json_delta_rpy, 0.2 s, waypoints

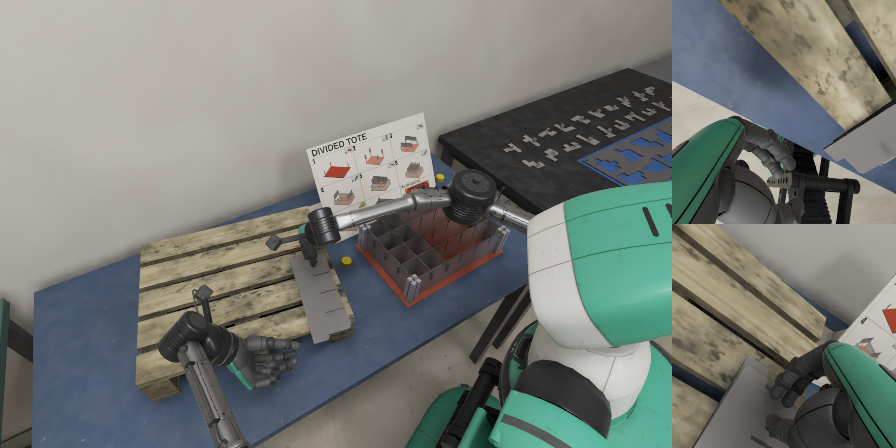R 624 48 144, -6 3 -100, 84 -54 -7, 13, tips 15 33 125, 24 61 125, 7 61 125, -10 40 66, -21 39 60. L 483 260 169, -60 -76 -27, -11 -25 96, 27, tips 14 -26 124, 24 -68 125, 6 -68 125, -10 -40 66, -21 -39 59. Base. Camera 216 446 858, 44 -54 -72, -78 -63 -1

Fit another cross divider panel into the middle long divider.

{"right": {"position": {"x": 10.8, "y": -8.5, "z": -14.9}, "rotation": {"roll": 0.0, "pitch": 0.0, "yaw": -0.8}, "thumb": {"thumb_x": 0.1, "thumb_y": -0.2, "thumb_z": 0.0}, "index": {"index_x": -0.2, "index_y": 0.0, "index_z": -0.2}, "middle": {"middle_x": 0.0, "middle_y": -0.5, "middle_z": -0.1}, "ring": {"ring_x": -0.1, "ring_y": 0.0, "ring_z": -0.2}, "little": {"little_x": 0.3, "little_y": 0.0, "little_z": 0.0}}, "left": {"position": {"x": -2.0, "y": -4.6, "z": -4.1}, "rotation": {"roll": -4.5, "pitch": 2.3, "yaw": -1.3}, "thumb": {"thumb_x": 0.1, "thumb_y": 0.2, "thumb_z": 0.0}, "ring": {"ring_x": -0.1, "ring_y": -0.1, "ring_z": 0.1}, "little": {"little_x": 0.3, "little_y": 0.1, "little_z": -0.1}}}
